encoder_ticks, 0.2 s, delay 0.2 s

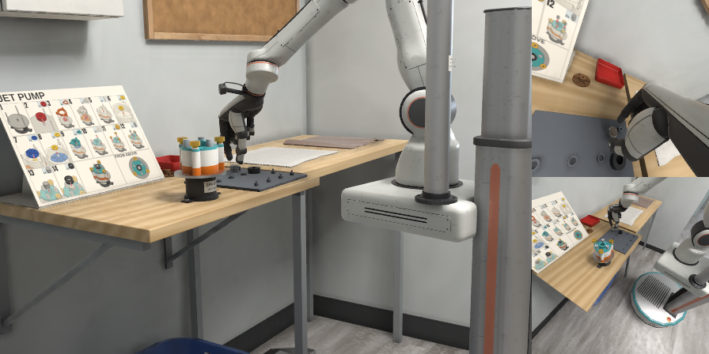R joints -21 9 121 -62 31 71, 610 141 908, 3 -1 -100, 97 -25 4, 23, tips 21 35 177, 22 97 178, 9 62 105, -14 57 94, -30 55 85. Torso joints 462. Base. Camera -777 1357 1174, 71 -68 -18, -70 -72 -2
1810,2150,3420,1348,2405,2859,23,21,35,177,22,97,178,9,62,105,-14,57,94,-30,55,85,462,0,0,2048

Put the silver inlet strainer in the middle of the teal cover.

1809,2172,3430,1297,2385,2927,23,21,36,177,21,97,178,9,63,104,-14,57,93,-30,55,85,462,0,0,2048
